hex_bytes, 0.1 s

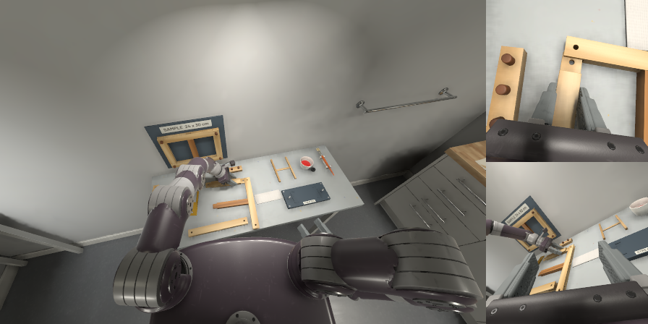R 269 732 226, -43 7 90, 84 41 36, 94. L -54 917 540, 54 84 8, 14 1 -99, 33. Base. Camera 938, 0 80 60, 100 0 0

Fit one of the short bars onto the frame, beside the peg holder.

80080080080080080000084D80D832800800800FFF800800800
